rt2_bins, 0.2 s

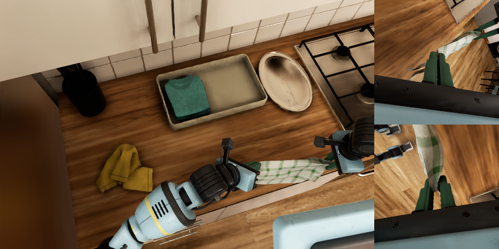R 489 -102 1109, -1 1 -100, 100 -1 -1, 12. L 483 129 1140, 35 -72 -60, -57 -67 47, 2. Base. Camera 250 341 1944, 42 -3 -91, -5 -100 1

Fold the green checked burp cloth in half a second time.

0 128 128 128 128 128 128 239 128 128 128 128 128 128 255 120 128 121
